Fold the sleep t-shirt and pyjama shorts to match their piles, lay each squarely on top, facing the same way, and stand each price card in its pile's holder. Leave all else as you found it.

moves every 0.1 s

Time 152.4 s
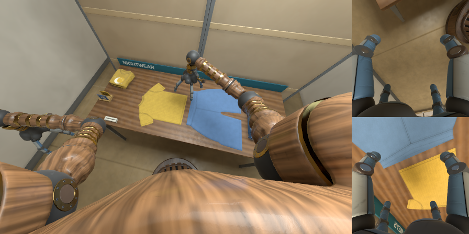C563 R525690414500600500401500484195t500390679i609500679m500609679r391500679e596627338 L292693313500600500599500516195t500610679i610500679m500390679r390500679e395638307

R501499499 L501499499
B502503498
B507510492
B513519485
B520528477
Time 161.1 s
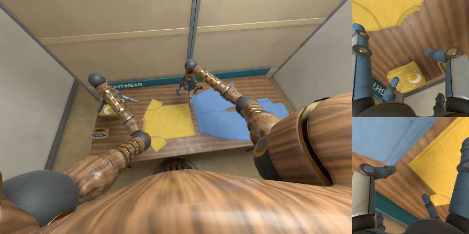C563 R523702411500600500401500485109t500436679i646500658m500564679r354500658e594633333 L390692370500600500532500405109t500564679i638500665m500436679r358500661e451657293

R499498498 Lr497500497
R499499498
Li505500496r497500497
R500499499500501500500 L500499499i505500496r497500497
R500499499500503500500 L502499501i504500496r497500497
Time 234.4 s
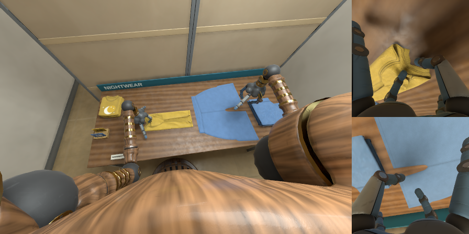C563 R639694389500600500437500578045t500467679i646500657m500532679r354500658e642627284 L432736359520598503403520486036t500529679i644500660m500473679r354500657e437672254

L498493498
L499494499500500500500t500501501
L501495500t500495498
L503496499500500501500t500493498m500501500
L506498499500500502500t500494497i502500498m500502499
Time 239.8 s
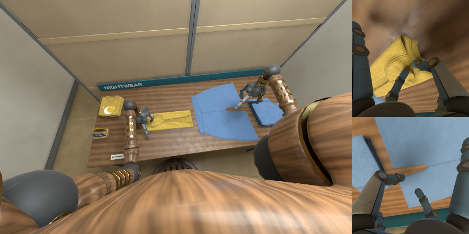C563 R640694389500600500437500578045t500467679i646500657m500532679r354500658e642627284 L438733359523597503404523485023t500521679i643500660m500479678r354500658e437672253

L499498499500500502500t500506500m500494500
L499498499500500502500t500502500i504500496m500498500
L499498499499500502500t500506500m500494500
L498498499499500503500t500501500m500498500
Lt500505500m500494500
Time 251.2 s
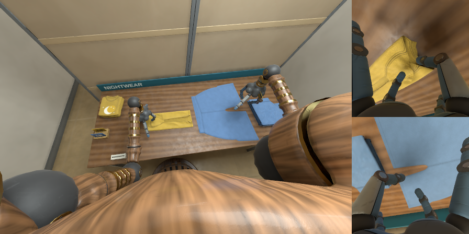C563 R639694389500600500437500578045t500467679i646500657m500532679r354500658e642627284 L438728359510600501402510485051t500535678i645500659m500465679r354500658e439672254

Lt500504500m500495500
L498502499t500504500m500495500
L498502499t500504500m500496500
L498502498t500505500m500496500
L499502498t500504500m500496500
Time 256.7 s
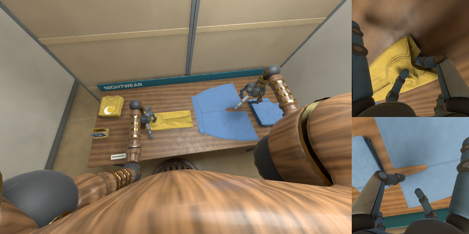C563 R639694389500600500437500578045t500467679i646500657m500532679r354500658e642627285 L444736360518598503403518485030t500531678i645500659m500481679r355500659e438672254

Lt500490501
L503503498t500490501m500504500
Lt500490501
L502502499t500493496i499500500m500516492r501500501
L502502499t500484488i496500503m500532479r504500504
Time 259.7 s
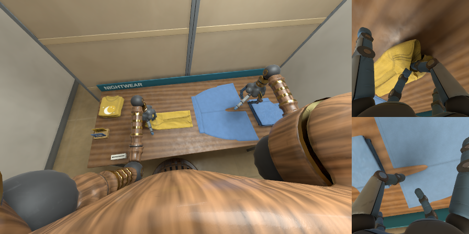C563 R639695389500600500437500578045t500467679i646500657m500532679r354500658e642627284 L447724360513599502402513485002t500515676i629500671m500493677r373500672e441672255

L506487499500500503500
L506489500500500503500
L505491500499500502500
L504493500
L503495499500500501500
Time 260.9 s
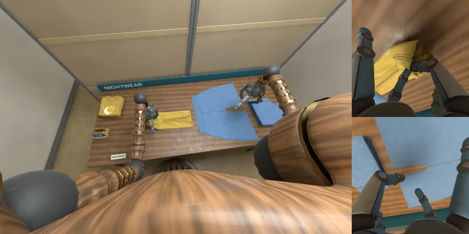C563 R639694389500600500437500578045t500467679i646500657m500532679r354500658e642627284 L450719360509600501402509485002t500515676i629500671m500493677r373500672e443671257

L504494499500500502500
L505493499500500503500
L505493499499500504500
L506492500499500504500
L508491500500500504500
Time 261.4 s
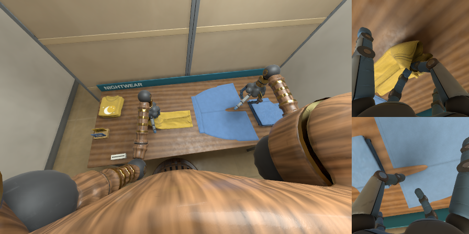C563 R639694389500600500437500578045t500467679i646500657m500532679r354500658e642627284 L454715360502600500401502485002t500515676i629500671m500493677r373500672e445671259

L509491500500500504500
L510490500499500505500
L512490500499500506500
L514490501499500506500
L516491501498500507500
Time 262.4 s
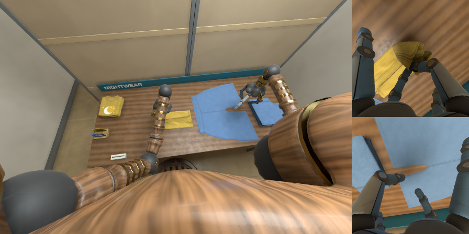C563 R639694389500600500437500578045t500467679i646500657m500532679r354500658e642627284 L470707362479598496403479485002t500515677i629500671m499493676r373500672e461666266

L527496502499501509500e533488509
L529497503499501509500e529487511
L529500503499500509500e525488512
L529503502499500509500
L529506502499500508500
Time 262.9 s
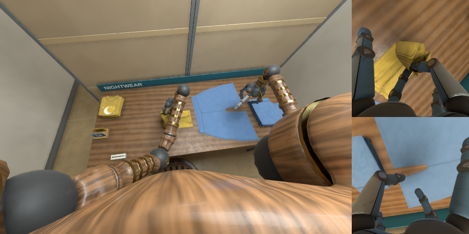C563 R639694388500600500437500578045t500467679i646500657m500532679r354500658e641627284 L486707364462592494409462486002t500515677i629500671m499494676r373500672e475660271

L528508502499500508500
L526510502499500508500
L524510501499500507500
L523510501499500506500
L521511501500501506500
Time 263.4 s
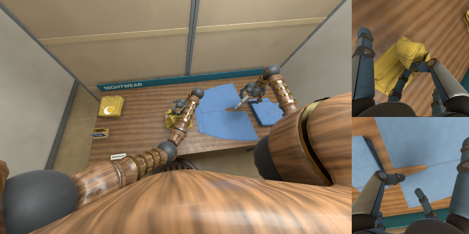C563 R639694388500600500437500578045t500467679i646500657m500532679r354500658e641627284 L500713366449586491415448487002t500515677i629500671m499494676r373500672e486653278

L519512501500501506500
L516512501500500505500
L514511501500500504500
L512510500499500504500
L510509500500500503500
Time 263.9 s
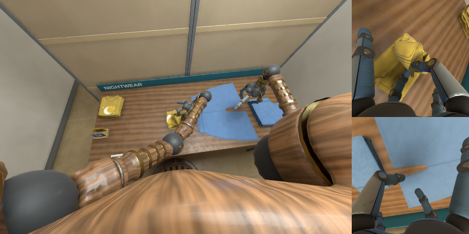C563 R639694388500600500437500578045t500467679i646500657m500532679r354500658e641627284 L508720367440579490422439488002t500515677i629500671m499494676r373500672e493644286

L508509500500500502500
L506508499500500501500
L505507499500500501500
L504507499500500501500
L504506499500500501500
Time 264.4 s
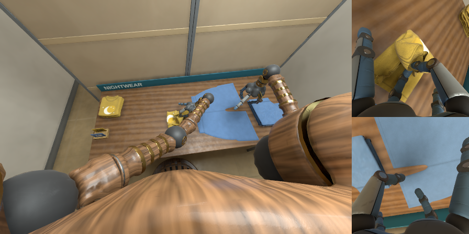C563 R639694388500600500437500578045t500467679i646500657m500532679r354500658e641627284 L511725367437577490424436488002t500515677i629500671m499494676r373500672e497637293

L503505499500500501500
hold
hold
hold
hold
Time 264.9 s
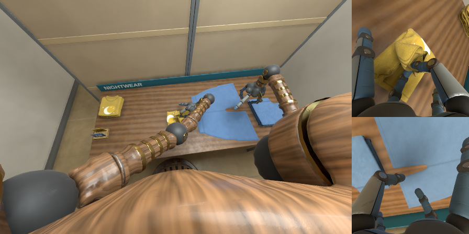C563 R639694388500600500437500578045t500467679i646500657m500532679r354500658e641627284 L512726367436577490424436488002t500515677i629500671m499494676r373500672e498634296

hold
L499498497
hold
L498498497
hold
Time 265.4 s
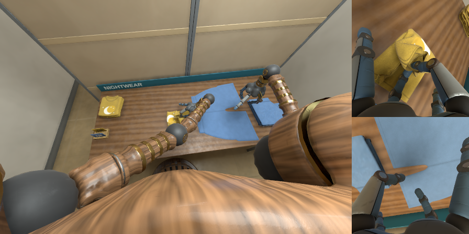C563 R639694388500600500437500578045t500467679i646500657m500532679r354500658e641627284 L512726367437577490424436489002t500515677i629500671m499494676r373500672e498634295

hold
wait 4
Lm501534472
L499498498500500499500t500477484m501533473
Lt500482489i504500497m501524482r495500496
L498498498501500499500t500493497i510500493m500505495r486500490
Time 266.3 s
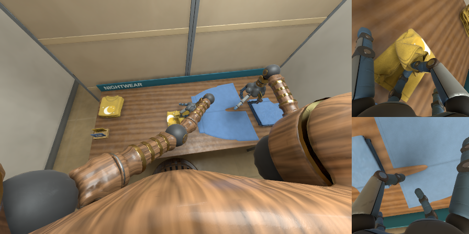C563 R639694388500600500437500578045t500467679i646500657m500532679r354500658e641627284 L512726367437577490424436489002t500515677i629500671m500494676r373500672e498635295

L498498499501500498500t500501501m500491502r487500490
L499499498t500502502i516500487m501488503
L499499498500500499500t500506502m501486503
Lt500504501m500491502r496500496
L499499498500500499500t500505500m500494500r494500495
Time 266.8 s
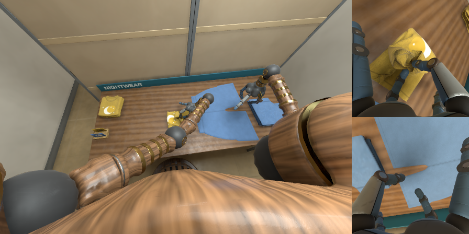C563 R639694388500600500437500578045t500467679i646500657m500532679r354500658e641627284 L512726367439579490422438488021t500520679i643500660m500480679r365500666e497637293

Lt500502500m500499500
L499498499501500499500t500504500m500497500r494500495
L499498499501500498500r495500496
Lt500505500m500495500r495500496
L499499498500500499500t500502500m500498500
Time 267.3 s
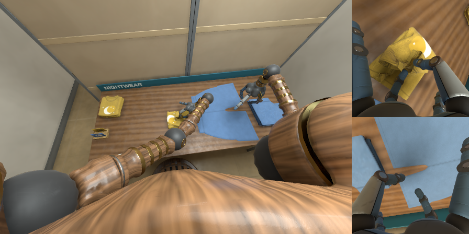C563 R639694388500600500437500578045t500467679i646500657m500532679r354500658e641627284 L513725367441580491421440488030t500525679i644500659m500476679r361500664e496639291

L499499498500500499500t500505500m500495500r495500496
Lm500496500r495500495
hold
L499498499r496500496
Lr497500497
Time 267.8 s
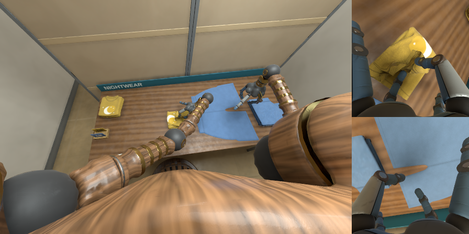C563 R639694388500600500437500578045t500467679i646500657m500532679r354500658e641627284 L513725367442581491420441488039t500530679i644500659m500471679r359500662e496639291

Lr497500497
hold
Lr497500497
L499499499r494500494
hold
L499499499r493500494
hold
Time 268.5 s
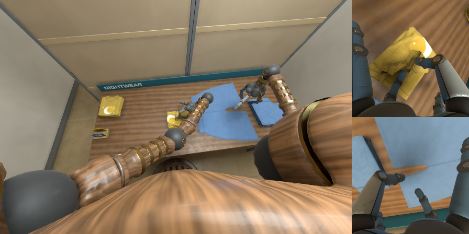C563 R639694388500600500437500578045t500467679i646500657m500532679r354500658e641627284 L513726367442581491420441488040t500530679i644500659m500470679r359500662e496639291

Lr497500497
Lr497500497
hold
Lr495500496
hold
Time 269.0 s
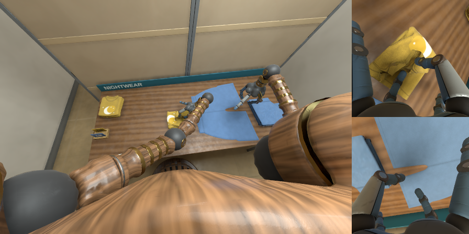C563 R639694388500600500437500578045t500467679i646500657m500532679r354500658e641627284 L513726367442581491420441488040t500530679i644500659m500470679r357500660e496639291

hold
L499499498500500498500r499500499
L500499498501500497500
L500499499501500497500
L500499499500500497500t500501500m500499500
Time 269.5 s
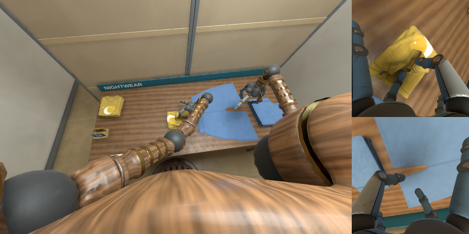C563 R639694388500600500437500578045t500467679i646500657m500532679r354500658e641627284 L513726367444583491418444487040t500530679i644500659m500470679r354500657e495641289

L501500499500500497500
L502500499501500496500e502500496
L502499499501500495500
L504500499501500494500t500501500m500499500
L505500500501500493500
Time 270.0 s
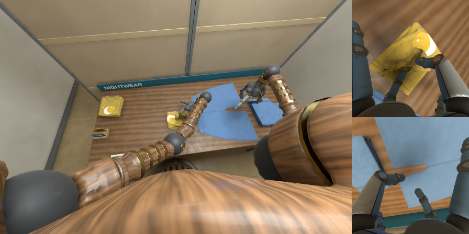C563 R639694388500600500437500578045t500467679i646500657m500532679r354500658e641627284 L515726367452587492414451487042t500531679i644500659m500469679r354500657e495643286

L506500500501500493500
L507501500502500493500
L509501500502500492500t500501500m500499500
L511500500501500491500
L511500500501500491500
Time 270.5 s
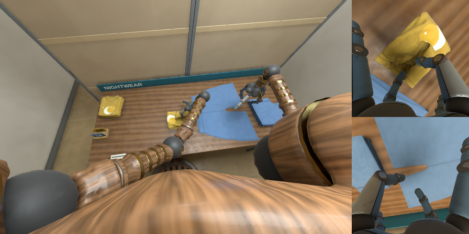C563 R639694388500600500437500578045t500467679i646500657m500532679r354500658e641627284 L521727368465593494408464486044t500532679i644500659m500468679r354500657e493646282

L513501501502500491500
L515501501502500490500
L517501501502500490500
L517502502501500491500
L517501502501500492500
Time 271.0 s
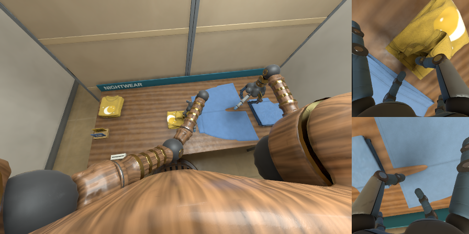C563 R639694388500600500437500578045t500467679i646500657m500532679r354500658e641627284 L530729370481598496403481485045t500532679i644500659m500468679r354500657e493647281

L517500502502500492500
L515499501501500493500
L513499501501500494500
L511497500501500494500
L509496500501500495500
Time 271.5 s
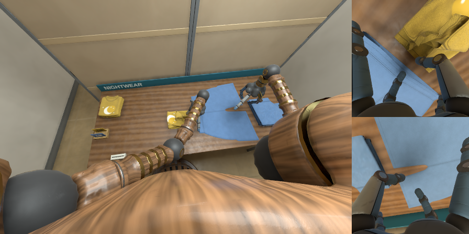C563 R639694388500600500437500578045t500467679i646500657m500532679r354500658e641627284 L539729371494600498401493485045t500532679i644500659m500468679r354500657e494647280

L507495500501500496500e506496500
L507494500501500497500
L506495500501500497500
L504496500
L502497499500500498500
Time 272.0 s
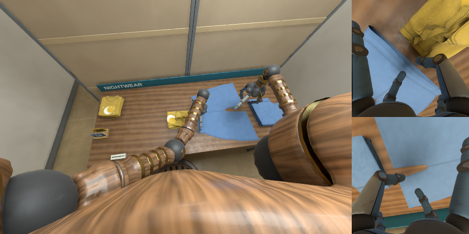C563 R639694388500600500437500578045t500467679i646500657m500532679r354500658e641627284 L543727372499600500401499485045t500532679i644500659m500468679r354500657e495646279

hold
hold
L498494498
L496489498t500499500m500501500
L495486498
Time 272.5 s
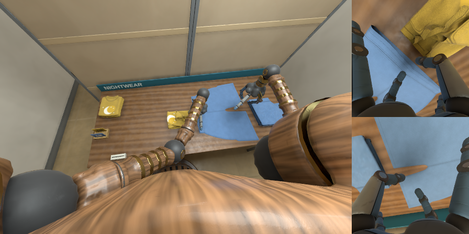C563 R639694388500600500437500578045t500467679i646500657m500532679r354500658e641627284 L543724371501600500401500485044t500532679i644500659m500468679r354500657e495647278

L493484499i502500498
L491482499t500499500m500501500
L490481498
L487482498t500496498i501500499m500506497r502500501
L482484498500500500500t500498500i502500498m500503500r501500500
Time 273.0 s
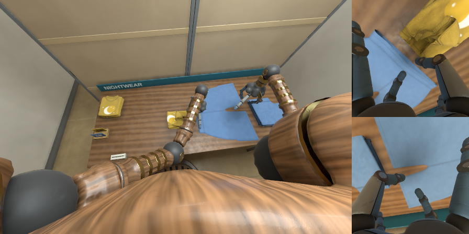C563 R639694388500600500437500578045t500467679i646500657m500532679r354500658e641627284 L538715371501600500401501485040t500530679i644500660m500470679r355500658e494649276

L476485498500500498500t500496498i502500498m500507497r501500501
L471486498500500497500t500490496i499500501m500514494r504500504
L464488498500500497500t500500501i503500497m500499500r499500499e487509495
L459489499500500497500t500496498i501500499m500506497r503500502e486510495
L458492499500500497500t500504503i504500496m500494504r497500497e483510496
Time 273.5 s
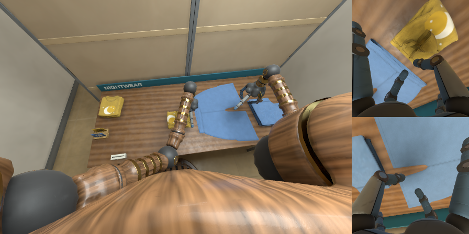C563 R639694388500600500437500578045t500467679i646500657m500532679r354500658e641627284 L522708371506600501401506485027t500525677i642500661m500478676r357500660e486655272

L458495498500500497500t500499500i503500497m500500501r498500499e482510497
L461497498500500497500t500492496i501500499m500511495r503500503e483509497
L464501498500500497500t500498501i504500496m500500502r499500499e484508497
L468503498500500497500t500499500i504500497m500502500r501500500e485507497
L471504497500500497500t500494498i501500499m500508496r505500504e486506497
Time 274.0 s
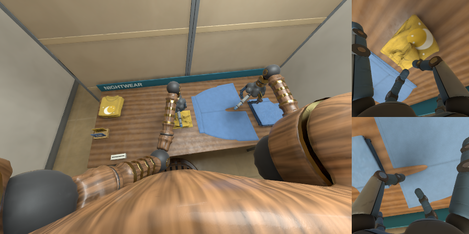C563 R639694388500600500437500578045t500467679i646500657m500532679r354500658e641627284 L502707371512599502402512485021t500521677i641500662m500481677r356500659e475661269

L474505498500500498500t500499501i505500496m500498502r498500498e488505498
L477506498500500498500t500498499i501500499m500504498r500500501e490504498
L481505498501500498500t500505504i503500497m500493505r495500496
L485504498501500498500t500499499i500500499m500502499r499500499
L487504498t500489495i495500504m500515492r504500503
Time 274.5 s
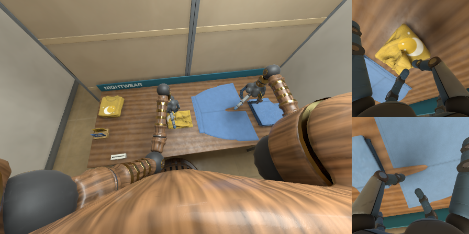C563 R639694388500600500437500578045t500467679i646500657m500532679r354500658e642627284 L490710370516599502402517486019t500520678i644500659m500482677r355500658e468664267

L489504499500500499500t500499500i501500499m500501500r499500499
L493502499t500494497i498500502m500508495r503500502
Lt500507505i504500497m500488507r497500497
Lm500491505
hold
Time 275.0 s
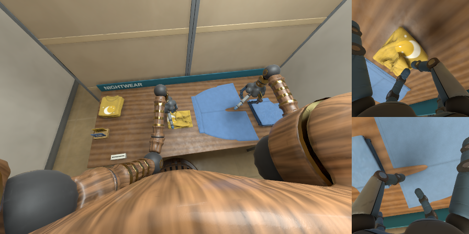C563 R639694388500600500437500578045t500467679i646500657m500532679r354500658e642627284 L488711370517598502403518486015t500518678i646500658m500484677r356500659e467665267

L500499499500499500500
L500499498500498499500t500501500
L499499498501497498500t500502500m500498501
L499500498501496498500
L500500498501496497500t500503500m500497500
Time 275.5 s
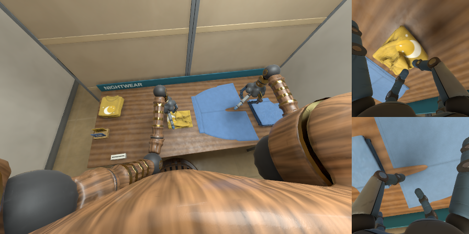C563 R639694388500600500437500578045t500467679i646500657m500532679r354500658e642627284 L488711370519598504404519481022t500521679i646500657m500479679r355500657e466665265

L501500498502495496500m500497500
L501501497502493495500
L502501498502491495500t500503500m500496500
L502502498503490494500
L504503499503490493500t500505500m500495500
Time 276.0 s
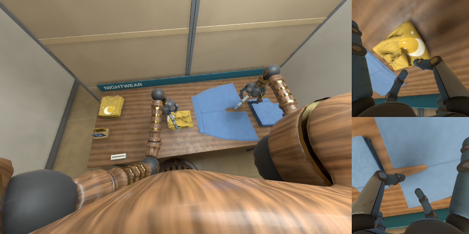C563 R639694388500600500437500578045t500467679i646500657m500532679r354500658e642627284 L489712370527596511410529469030t500525679i646500657m500475679r355500657e461668260

L504505499503489493500t500502500m500498500
L505506500503488493500t500505500m500494500
L505507500503488492500t500502500m500497500
L506508500503490493500t500506500m500494500
L506508500503491494500t500502500m500498500
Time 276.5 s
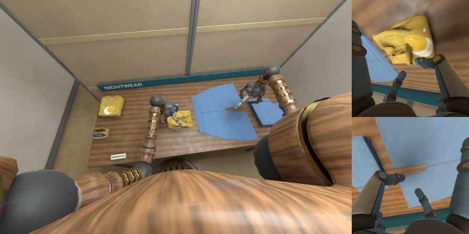C563 R639694389500600500437500578045t500467679i646500657m500532679r354500658e642627284 L493716371535591522423541452041t500530679i646500657m500469679r355500657e452671253

L506509501503493495500t500506500m500494500
L505511501502495496500t500502500m500497500
L505513501t500505500m500494500
L504515502t500502500m500498500e508499501
L505514502t500505500m500496500
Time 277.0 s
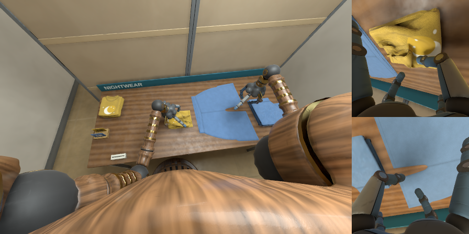C563 R639694389500600500437500578045t500467679i646500657m500532679r354500658e642627284 L497723373538588528429547447054t500537679i646500657m500463679r355500657e449672251

L505511500t500503500
L501506499
hold
Lm500499500
hold
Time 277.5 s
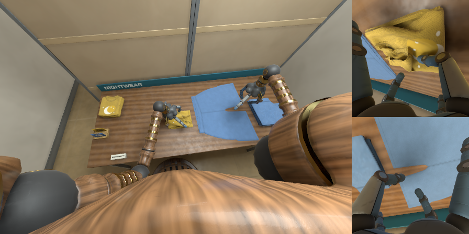C563 R639694389500600500437500578045t500467679i646500657m500532679r354500658e642627284 L498726373538588528429547447059t500540679i646500657m500461679r355500657e450672251

hold
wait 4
L501500500
L503500502
L504499502
L504499502
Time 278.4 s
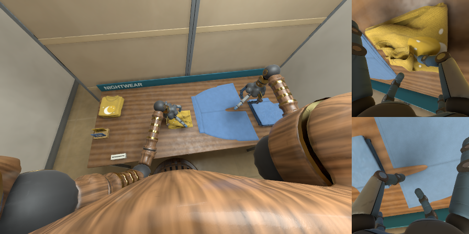C563 R639694389500600500437500578045t500467679i646500657m500532679r354500658e642627284 L499726374538588528429547447060t500540679i646500657m500460679r355500657e452671252

L504500503
L505499503
L507499503
L508499504
L508499505
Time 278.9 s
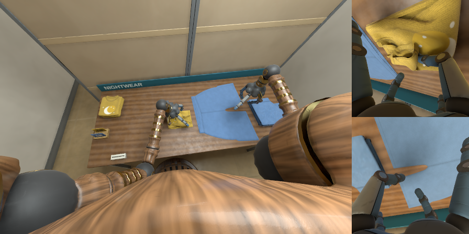C563 R639694389500600500437500578045t500467679i646500657m500532679r354500658e642627284 L503726376538588528429547447060t500540679i646500657m500460679r355500657e456670254

L510499506
L511499507
L512498507
L512496507
L512496508e521493509
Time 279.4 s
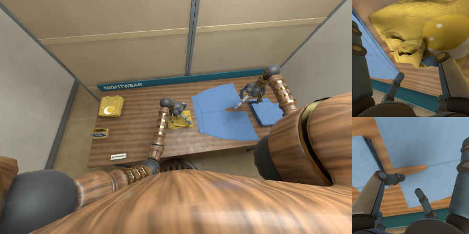C563 R639694389500600500437500578045t500467679i646500657m500532679r354500658e641627284 L509726381538588527429547447060t500540679i646500657m500460679r355500657e464668258

L514496508
L516496508
L515496508
L515496508
L514495508
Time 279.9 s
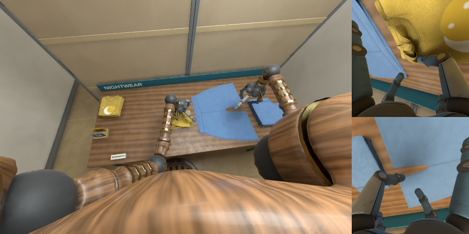C563 R639694389500600500437500578045t500467679i646500657m500532679r354500658e641627284 L518724386538588527429547447060t500540679i646500657m500460679r355500657e473664263

L513496507
L513496506
L512497506
L512496506
L511497504
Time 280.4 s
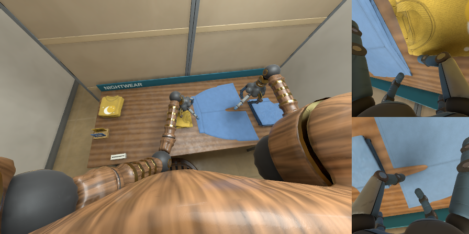C563 R639694388500600500437500578045t500467679i646500657m500532679r354500658e641627284 L525723390538588527429547447060t500540679i646500657m500460679r355500657e479660268

L510497503
L508497503e511493506
L507498503
L507498502
L505498501
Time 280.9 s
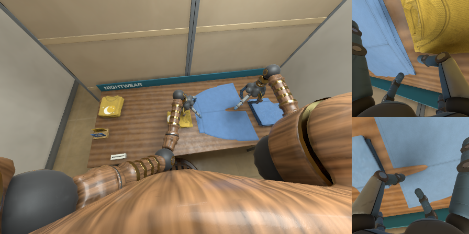C563 R639694388500600500437500578045t500467679i646500657m500532679r354500658e641627284 L530722392538588528429547447060t500540679i646500657m500460679r355500657e483658270

L504498501
L504498501
L503498501
L502498500
hold
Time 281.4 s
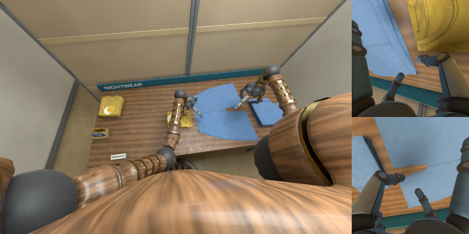C563 R639694388500600500437500578045t500467679i646500657m500532679r354500658e641627284 L533721393538588528429547447060t500540679i646500657m500460679r355500657e484656271

hold
hold
L496495497500501500500
L493490495499503501500
L492487494499505501500
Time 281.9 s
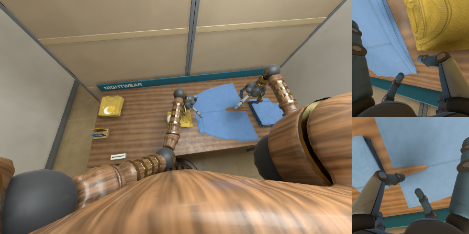C563 R639694388500600500437500578045t500467679i646500657m500532679r354500658e641627284 L531719392538589526427546449060t500540679i646500657m500460679r355500657e483657271

L491487494499505501500
L488486492498506501500
L485485490497507502500t500501500m500499500
L482487489498508502500
L478489487499508501500t500502500m500498500e495502501
